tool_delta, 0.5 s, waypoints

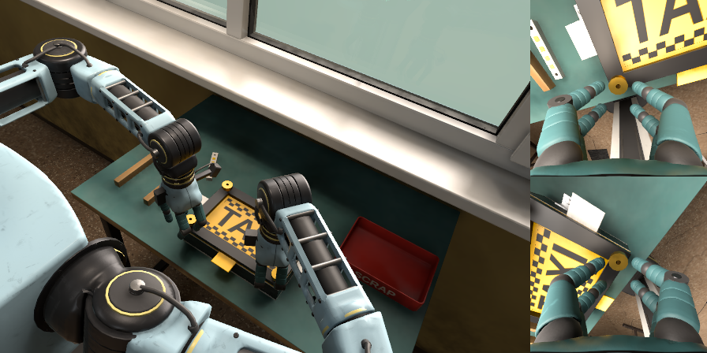R 71 647 371, 0 100 0, -4 0 -100, 34, tips 18 -25 131, 19 25 131, -19 26 131, -19 -25 131. L -111 647 479, 0 100 0, 62 0 -78, 35, tips 18 25 131, 19 -26 131, -19 -25 131, -19 25 131. Base. Camera 731, 7 72 69, 100 -10 0

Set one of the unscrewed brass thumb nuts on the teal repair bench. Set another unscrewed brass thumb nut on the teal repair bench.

R514483499500501649499t500500500i500500500m500500500r500500500 L513482500500500649499t500500500i500500500m500500500r500500500 B500500500
